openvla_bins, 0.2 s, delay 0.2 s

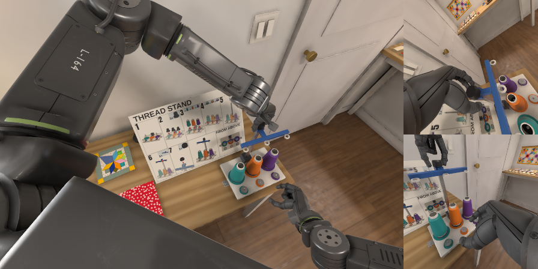R 230 184 577, -51 9 86, 62 -65 43, 24, tips 12 13 104, 12 64 105, 5 36 63, -8 34 55, -18 33 50. L 186 -31 592, -2 57 82, -75 53 -39, 39, tips 13 -14 105, 20 -65 105, 5 -65 105, -9 -34 55, -18 -33 50. Base. Head 23 56. Camera 740, 0 -56 -83

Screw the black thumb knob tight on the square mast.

129 128 128 128 128 128 78 128 128 128 128 128 128 128 128 128 128 128 128 128 128 128 129 128 128 128 127 126 106 128 128 128 128 128 128 128 128 128 128 128 128 128 128 128 128 128 128 128 128
